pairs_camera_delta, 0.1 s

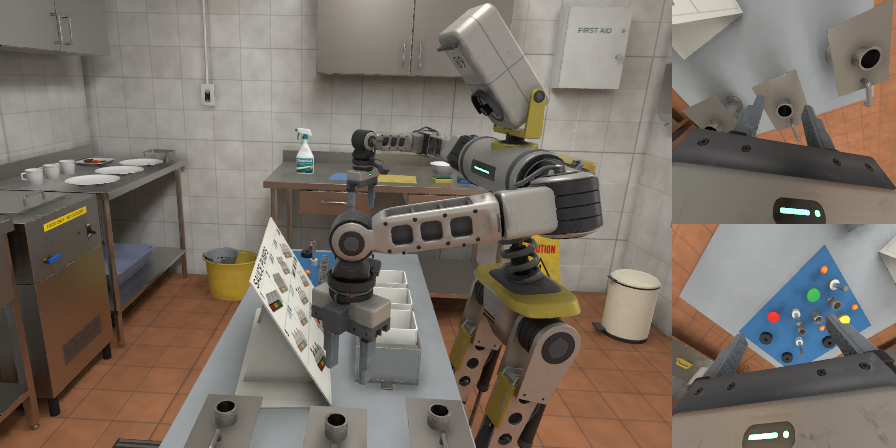R 79 -52 1494, -3 96 29, -55 23 -81, 110. L 18 215 724, -2 96 29, 78 20 -60, 52. Base. Camera 607, 2 -96 -29

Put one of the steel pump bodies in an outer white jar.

R: position x=+0 y=+0 z=+0 | L: position x=-11 y=+8 z=-29 rotation rx=-0.5 ry=-4.5 rz=-1.2 | base forward=+0 left=+0 turn_left=+0.0
